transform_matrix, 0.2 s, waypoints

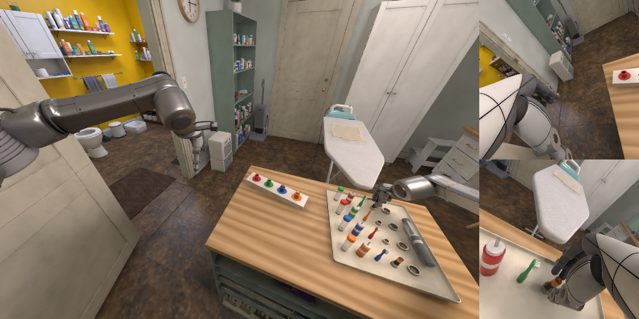R 600 -711 53, 3 -2 -100, 79 -61 4, 22, tips 15 31 134, 25 69 135, 7 70 135, -11 43 71. L 639 92 337, 0 0 -100, -100 0 0, 104, tips 9 10 133, 25 -112 135, 6 -113 135, -11 -113 131. Base. Camera 144 -10 662, 82 -7 -57, -8 -100 0
right matrix: 0.607 0.794 0.029 0.600 0.795 -0.606 -0.020 -0.711 0.002 0.036 -0.999 0.053; gripper: 0.022; thumb: 0.015 0.031 0.134; index: 0.025 0.069 0.135; middle: 0.007 0.070 0.135; ring: -0.011 0.043 0.071
left matrix: 0.000 -1.000 -0.002 0.639 -1.000 0.000 0.002 0.092 -0.002 0.002 -1.000 0.337; gripper: 0.104; thumb: 0.009 0.010 0.133; index: 0.025 -0.112 0.135; middle: 0.006 -0.113 0.135; ring: -0.011 -0.113 0.131
base: 0.000 0.000 0.000

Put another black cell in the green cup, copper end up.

right matrix: 0.607 0.794 0.030 0.600 0.795 -0.607 -0.021 -0.711 0.001 0.037 -0.999 0.053; thumb: 0.015 0.032 0.134; index: 0.025 0.070 0.135; middle: 0.007 0.069 0.135; ring: -0.011 0.043 0.072
left matrix: 0.000 -1.000 -0.001 0.639 -1.000 0.000 0.001 0.092 -0.001 0.001 -1.000 0.337
